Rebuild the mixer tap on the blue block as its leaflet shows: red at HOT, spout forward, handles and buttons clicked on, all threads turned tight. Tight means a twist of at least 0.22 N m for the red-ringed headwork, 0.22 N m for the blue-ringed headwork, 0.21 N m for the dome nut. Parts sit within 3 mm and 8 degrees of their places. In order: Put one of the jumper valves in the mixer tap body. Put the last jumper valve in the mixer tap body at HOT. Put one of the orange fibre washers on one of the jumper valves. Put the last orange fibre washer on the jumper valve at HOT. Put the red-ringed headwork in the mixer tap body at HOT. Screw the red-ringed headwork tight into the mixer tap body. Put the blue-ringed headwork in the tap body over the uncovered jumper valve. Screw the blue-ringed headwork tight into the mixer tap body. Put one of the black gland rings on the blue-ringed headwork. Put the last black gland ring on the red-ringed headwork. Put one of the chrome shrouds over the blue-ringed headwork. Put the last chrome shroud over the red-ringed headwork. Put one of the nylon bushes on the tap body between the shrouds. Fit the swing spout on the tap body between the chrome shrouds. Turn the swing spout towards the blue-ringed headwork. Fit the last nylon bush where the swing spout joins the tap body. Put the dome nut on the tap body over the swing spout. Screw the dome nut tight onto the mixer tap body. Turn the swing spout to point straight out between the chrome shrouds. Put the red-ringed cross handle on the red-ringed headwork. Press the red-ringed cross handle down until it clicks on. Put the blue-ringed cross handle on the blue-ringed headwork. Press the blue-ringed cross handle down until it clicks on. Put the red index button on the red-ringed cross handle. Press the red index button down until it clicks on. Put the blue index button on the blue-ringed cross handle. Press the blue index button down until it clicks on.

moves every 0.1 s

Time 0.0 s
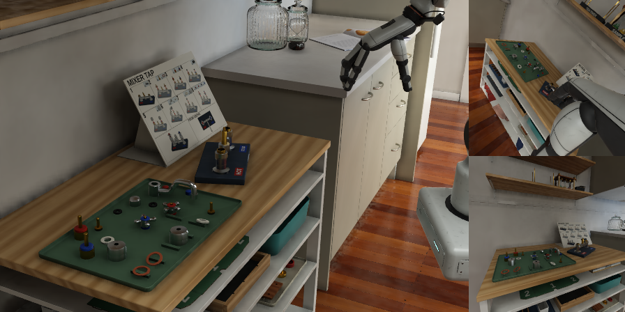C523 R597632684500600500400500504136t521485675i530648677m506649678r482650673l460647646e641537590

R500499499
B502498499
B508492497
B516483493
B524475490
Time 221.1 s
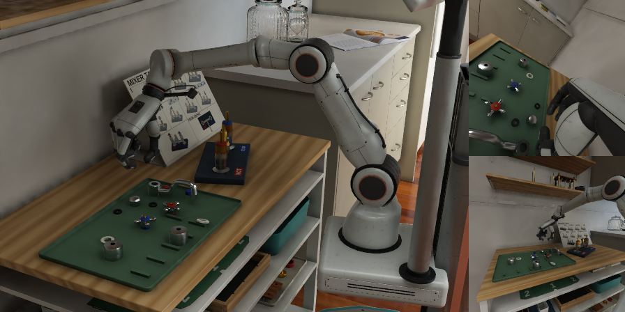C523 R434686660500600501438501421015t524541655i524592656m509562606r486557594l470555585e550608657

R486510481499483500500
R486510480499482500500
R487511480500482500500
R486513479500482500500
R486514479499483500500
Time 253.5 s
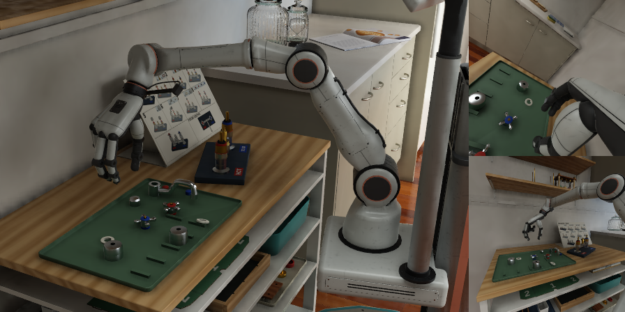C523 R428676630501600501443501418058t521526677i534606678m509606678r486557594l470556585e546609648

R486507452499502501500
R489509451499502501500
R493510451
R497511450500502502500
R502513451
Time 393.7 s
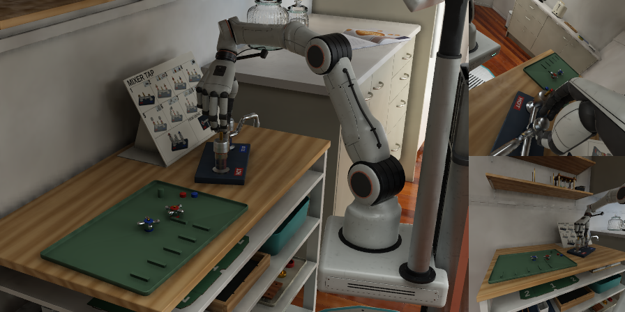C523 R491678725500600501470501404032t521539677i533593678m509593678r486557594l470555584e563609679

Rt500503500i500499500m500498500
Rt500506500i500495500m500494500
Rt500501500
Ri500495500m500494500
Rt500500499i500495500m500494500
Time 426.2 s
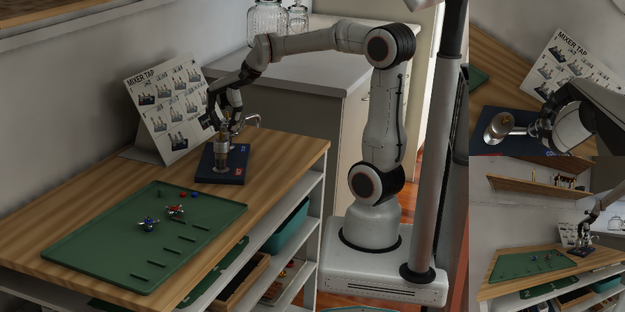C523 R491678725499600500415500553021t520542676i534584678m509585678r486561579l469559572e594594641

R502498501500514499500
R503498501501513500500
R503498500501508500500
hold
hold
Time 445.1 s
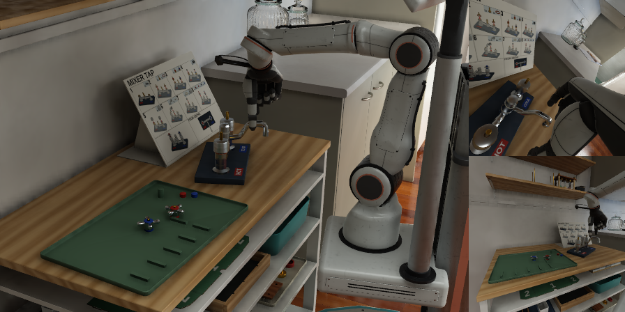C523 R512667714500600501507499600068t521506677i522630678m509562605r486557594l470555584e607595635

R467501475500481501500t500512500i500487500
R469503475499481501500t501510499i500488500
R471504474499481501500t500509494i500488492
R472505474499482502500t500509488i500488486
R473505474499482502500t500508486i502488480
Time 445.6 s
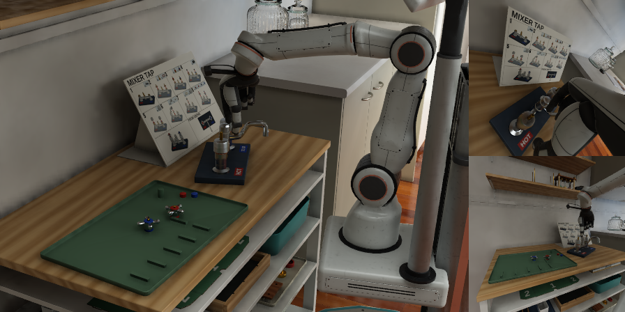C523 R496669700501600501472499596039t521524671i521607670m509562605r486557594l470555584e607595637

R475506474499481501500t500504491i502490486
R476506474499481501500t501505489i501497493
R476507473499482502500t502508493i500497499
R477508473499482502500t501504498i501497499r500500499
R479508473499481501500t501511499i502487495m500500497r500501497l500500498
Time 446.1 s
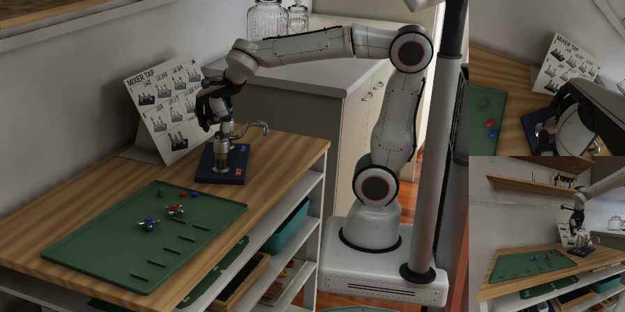C523 R483672685500600501441500581024t523534656i524598656m509562605r486557594l470555584e606595638

R479509472499481501500t500501499i500499500m500500501r499500500l500500501
R480510472499482501500m500500501r500500501l500500501
R481511471498482501500t500498498i499505502
R482511470498481501500t501499500i500502501
R482512469499481501500
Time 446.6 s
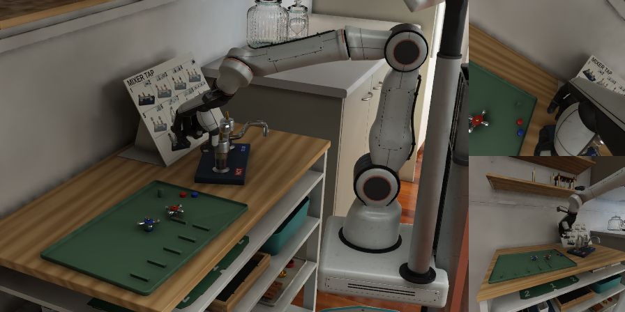C523 R472677668501600500417500555021t523537654i524596656m509562605r486557594l470555585e603594640

R483514469499482501500
R484515468498482502500
R485516467498482502500
R487517466499482501500
R488519466499482501500
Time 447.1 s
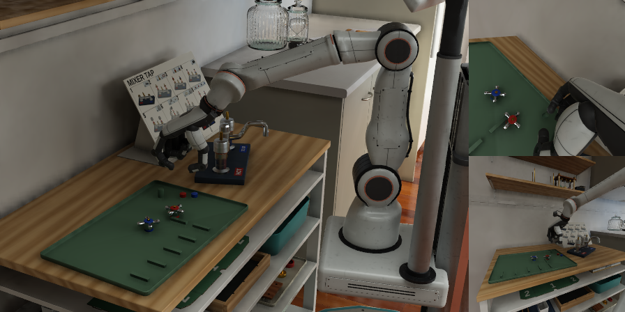C523 R464686650500600501403500524022t524536655i524597657m509562605r486557594l470556585e597594641

R490523467498482501500
R493526470498484501500
R497525480498489501500
R500522491
R501512498499499501500
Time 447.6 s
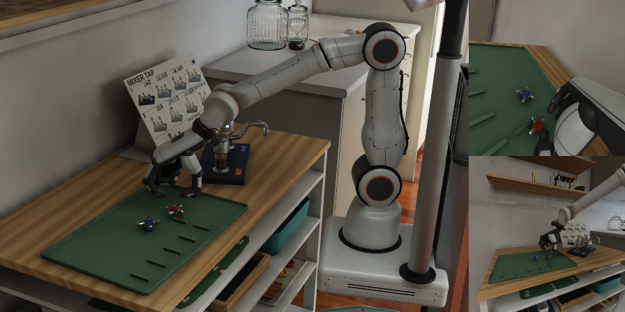C523 R461698637500600500400500501022t524536655i524597657m509562605r486557594l470556585e589594641

R501505499
hold
hold
R500499501499495500500
R499501502499489500500
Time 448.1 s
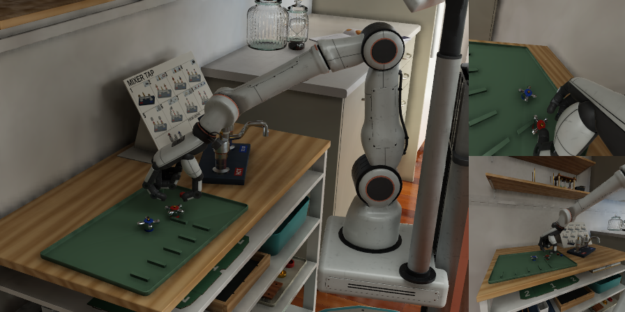C523 R461700637500600499400500497022t524536655i524597657m509562605r486557594l470556585e588594641

R499505502500486500500
R500510501500487500500
R500514501499490500500
R500516501499493501500
R501515501500496501500
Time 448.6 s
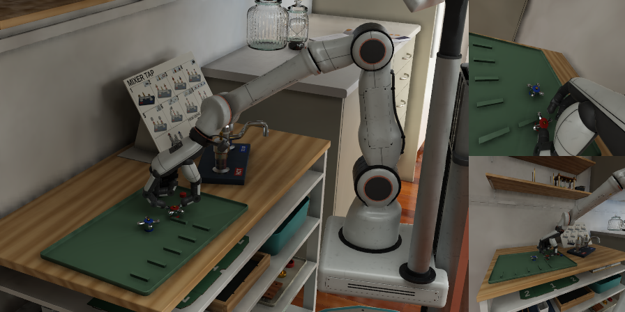C523 R460706638500600499403500477022t524536655i524597657m509562605r486557594l470556585e583595642

R502513501
R501508500
R500504500
hold
R501500500
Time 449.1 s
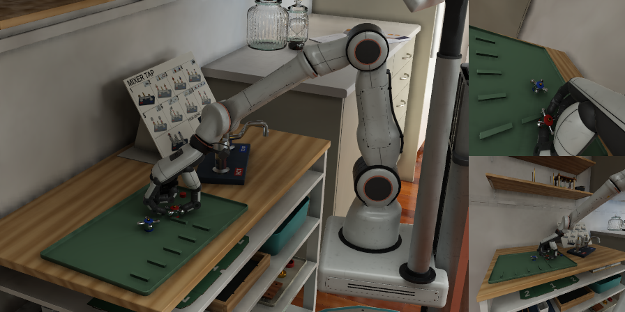C523 R460710638500600500403500475022t524536655i524597657m509562605r486557594l470556585e581595642

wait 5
R502499501
hold
hold
hold
Rt500507500i500495500
hold
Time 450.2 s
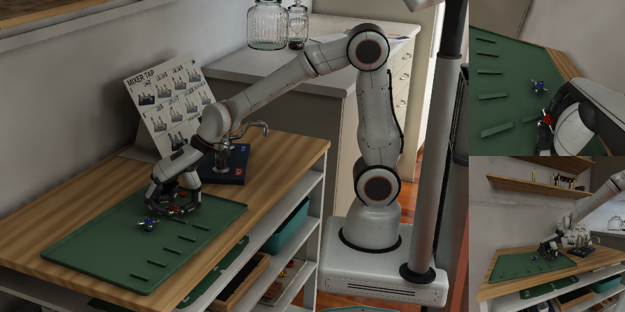C523 R460710638500600500403500475020t524537655i524596657m509562605r486557594l470556585e581595642

Ri500495500
Ri501495500
Ri501495500
Rt500501500i501494500
Rt500503500i500495500
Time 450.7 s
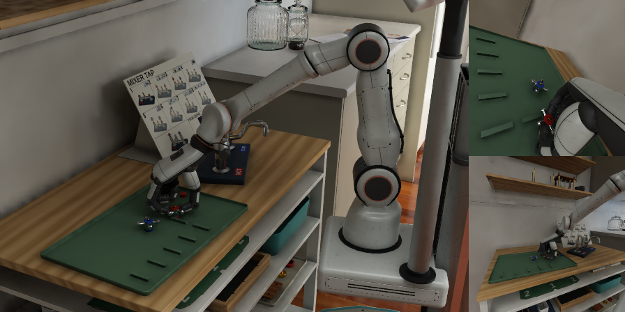C523 R460710638500600500403500475010t524543655i525588657m509562605r486557594l470556585e581595642

Ri500494500
Rt500500499i500499499
Rt501502498i501497498m500500498r500500498l500500498
Rt501505497i501495497m500499495r500500496l501500496
Rr500500496l501501496
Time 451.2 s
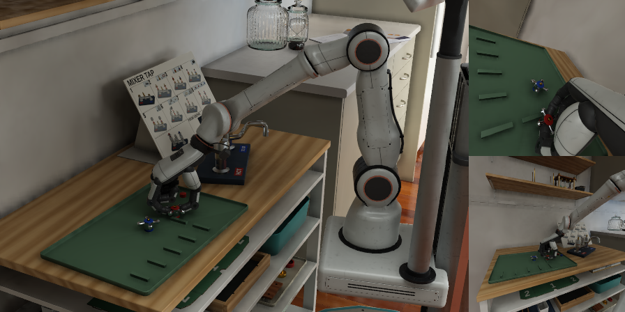C523 R460710638500600500403500475008t525544655i526585657m509562603r486557592l470556583e581595642

R500497500t500507498i501494498m500500495r500500496l501501496
R500492500m500500495r500500496l501501496
R501488500r500500496
R501487501i501493497m500500496r499501496l500501497
R500489501m500500496r499501496l500501497
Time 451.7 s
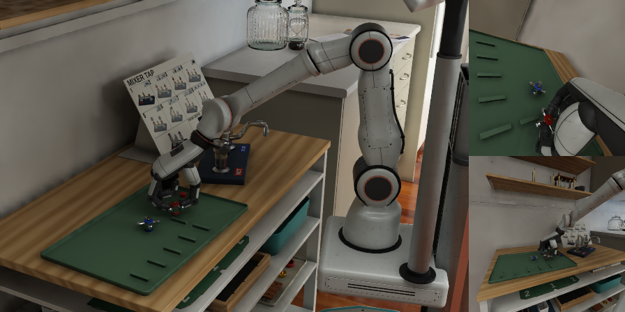C523 R460706638500600500403500475007t524545655i526585657m509561596r486557585l470557577e583595642

hold
Rm500501496r500501497l500501497
hold
hold
R502489503500499500500m500502498r500502498l500501499
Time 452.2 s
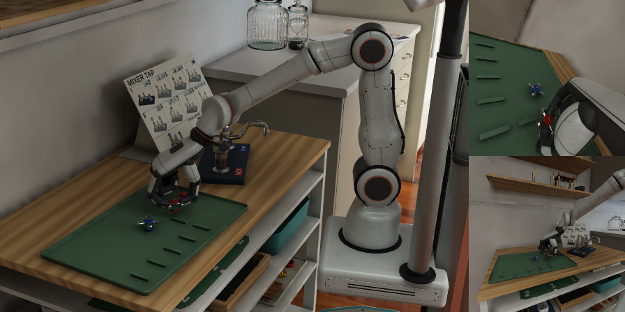C523 R460705638500600500403500475007t524545655i525585657m509562590r486558581l469559573e583595642

R504478508500498500500
R509468517500497500500
R513464526500495499500r499502499
R516463533499493499500
R517465537499492499500
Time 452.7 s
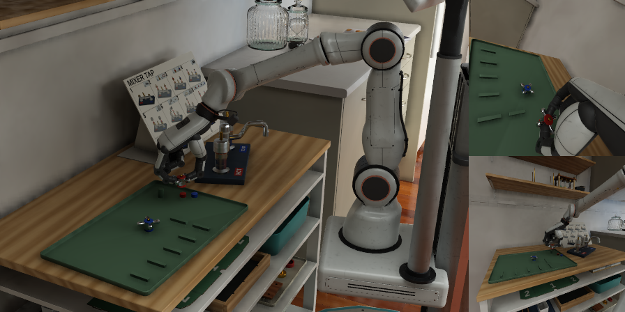C523 R465689649500600500405500468008t524545655i525585657m509564589r486561579l469560573e591594642

R518467540500492499500
R520469542500492499500
R521472543500492499500
R520474543500492499500
R521477544500492498500
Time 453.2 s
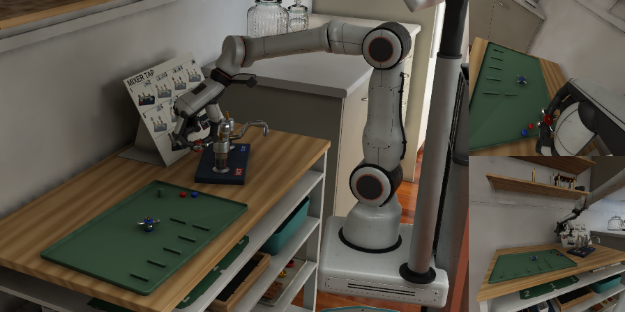C523 R475673671499600500411499454008t524545655i525585657m509564589r486561579l469560573e592594642

R521479546500492498500
R522483547500492499500
R522487547500492499500
R521494544500493498500
R518502538500494498500
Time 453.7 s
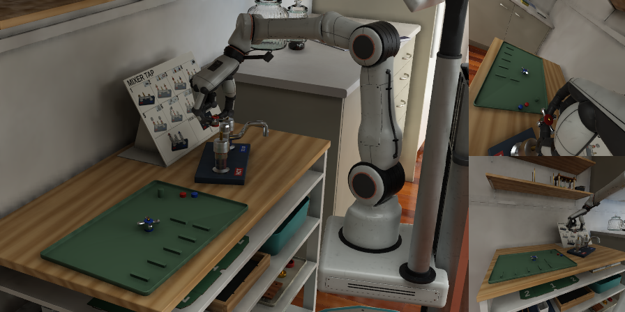C523 R486665696499600500419499442008t524545655i525585657m509564589r486561579l469560572e586595650

R512511525
R506516513501498498500
R503512504
hold
R501499500500500500500
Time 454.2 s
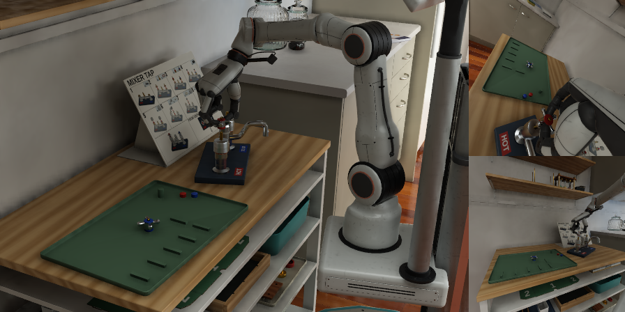C523 R489671703501600500421501439008t524545655i525585657m509564589r486561579l469560573e583596654

hold
R501500500
R500505499
R500510499
R500511499
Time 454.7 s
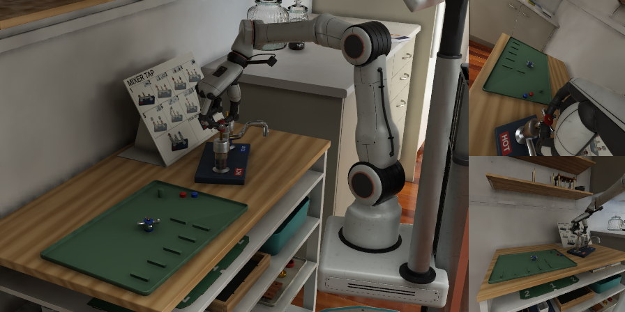C523 R489673703501600500421501439008t524545655i525585657m509564589r485561579l469560573e582596654

R501510499
R501510499
R501509500
R501505500
hold
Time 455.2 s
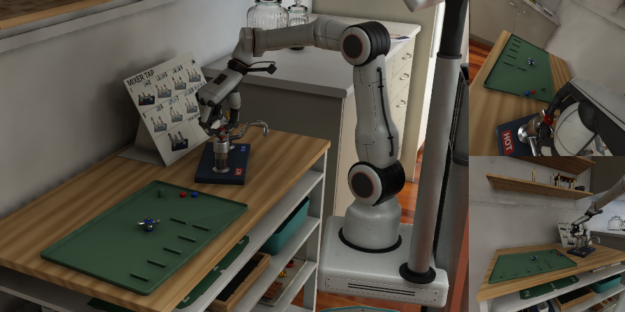C523 R489678703501600500421501439008t524545655i525585657m509564589r486561579l469560573e582596655

hold
R500500500t501503499i501497499
Rt501500500i500499500
Rt500499500i500501500
R501499499t500498500i500502500
R501493499t500498500i500502500
R501487500t500497500i500503500
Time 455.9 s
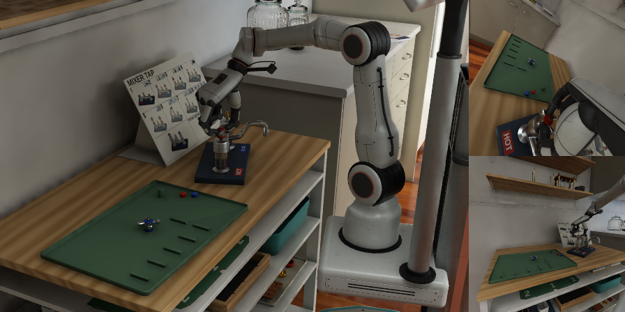C523 R489677703501600500421501439012t524542655i526587657m509564589r486561579l469560573e582596654

R501483500t499497500i499503500
R501484500t500499500i499504500m500499505r500498503l501498503
R500489499t500501500m500498510r500499505l500498504
Rm500497511r501496506l501497508
Rm500499510r500498508l500499505
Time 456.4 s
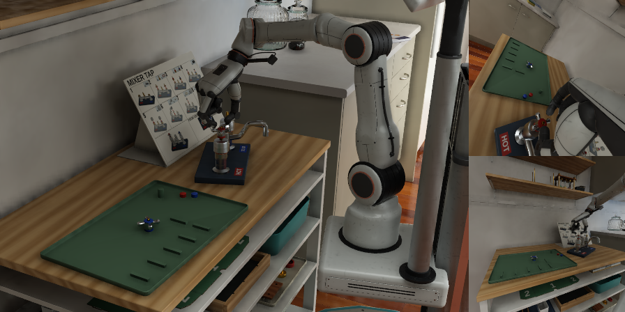C523 R489671703501600500421501439014t524541655i525591657m509562598r486559584l469557577e583596654

Ri500500499m500500506r500500506l500500504
Rt500504500i500496500m500501505r500500507l501499505
Rt500505500i500494500
Ri501495500r500499503
Rt500503500i501494500
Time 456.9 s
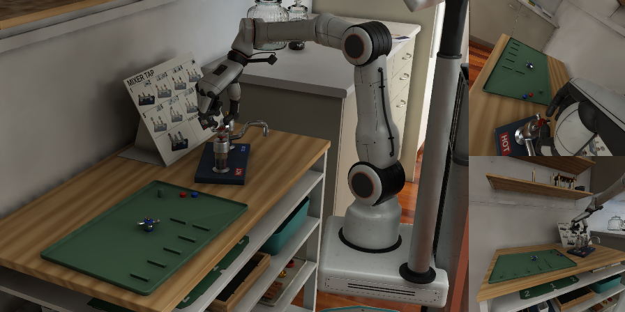C523 R489671703501600500421501439007t524546655i525587657m509562606r486557594l470555584e583596654

Rt500502500i501494500
R501499500t500503500i500494500
Rt500503500i500494500
Rt500504500i501494500
Rt500504499i501494499
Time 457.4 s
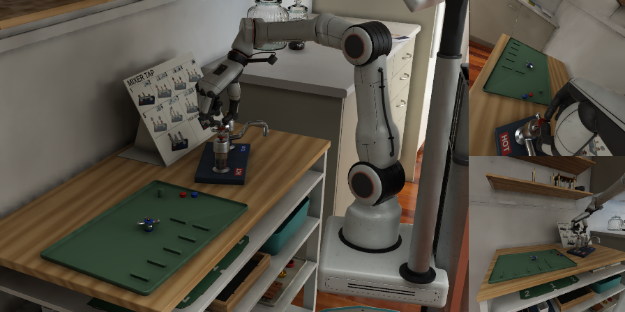C523 R489671703501600500421501439000t524550655i526578658m509562606r486557594l470555585e583596654

Rt500505499
R500500500t500504500
R501503500t500504500
R501507500t500504500i500499500
R501508500t500505500
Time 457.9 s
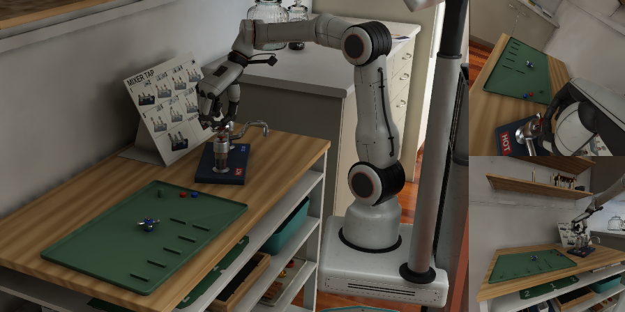C523 R489672703501600500421500439000t524556655i527575656m509562606r486557594l470555585e582596654

R501509500t501505498i501495498m500500499r500500499
R501513500t502515491i503485491m500500496r500501496l501501497
R501516500t504525484i505475483m500499495r500500496l501501496
R501518500t505528483i506474482m500500495r500500496
R501519500i505475484m500500495r500500496l501501496
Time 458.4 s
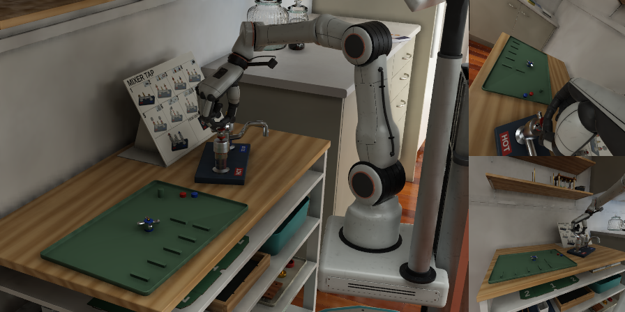C523 R489674703500600500421500439000t524558651i527573653m509562601r486557590l470556581e582596654

R501519500t505527485m500500495r500500496
Rt500496503i499502504m499500506r500500505l500499505
R501519499t500499503i499501504
Rt500499504
R502517500t501493504i498510504l500500501
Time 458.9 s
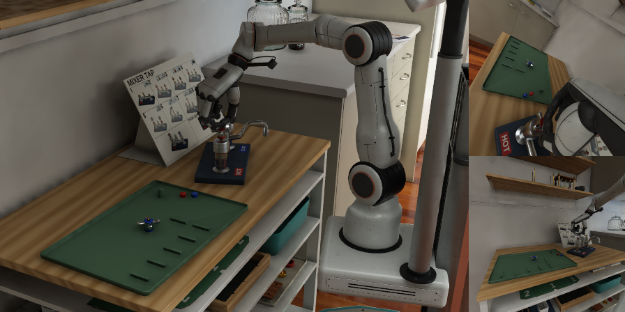C523 R489674703500600500421500439000t524557651i527573652m509562604r486557593l470555585e582596654

R502511501t501485505i497516504
R501503500500500500500t501479506i497518504m500500501
R501495500t501475508i497515503
R502491500t501478507i499506501
R501491500t500499500i500501500
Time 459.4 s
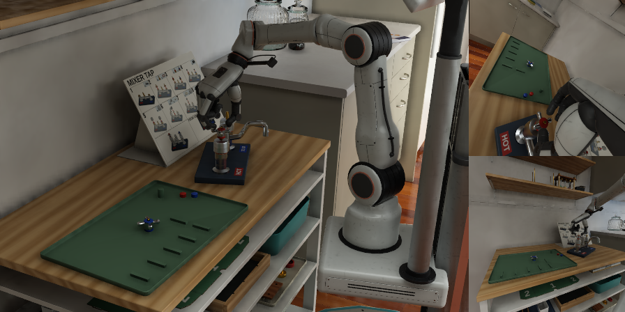C523 R489672703501600500421501439022t525533657i524593657m509562606r486557593l470556585e583596654

Rt499507498
Rt499509498
hold
hold
R501501500
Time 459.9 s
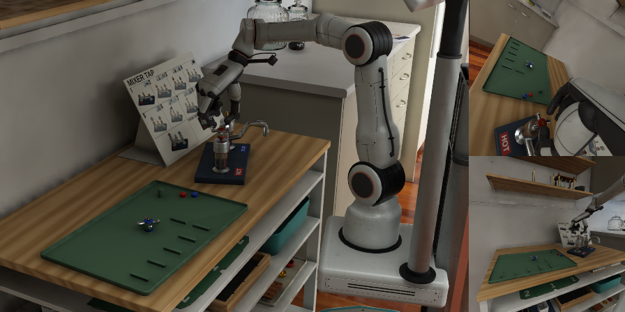C523 R489671703500600500421500439014t524541655i525592656m509562606r486557593l470556585e583596654

R501506500
R500512500
R500514499
R501513499
R501507499
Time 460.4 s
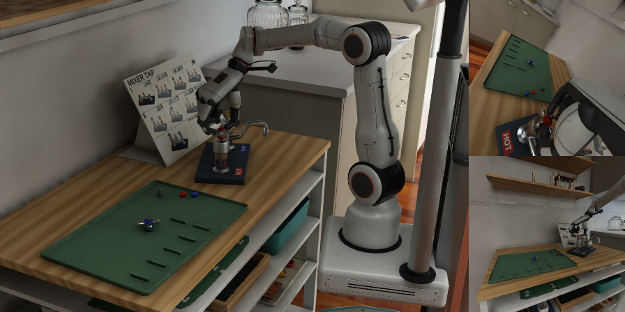C523 R489678703501600500421500439014t524541655i525592656m509562606r486557593l470556585e582596654

R501502500
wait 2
Rt500499500i500497500
Rt500501500i500495500
Rt500502500
Rt500504500i500495500
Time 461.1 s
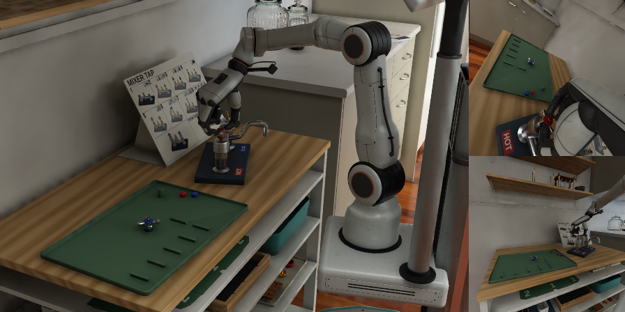C523 R489678703500600500421500439011t524542655i525588657m509561605r486557593l470556585e582596654

Rt500504500i501495500
Rt500499500i501495500
Rt500500499i500499499
Rt500502498i500498498m500500497r500500497l500500497
Rm500499495r500500496l501500496
R500498500t501504499i501496499r500500496l501501496
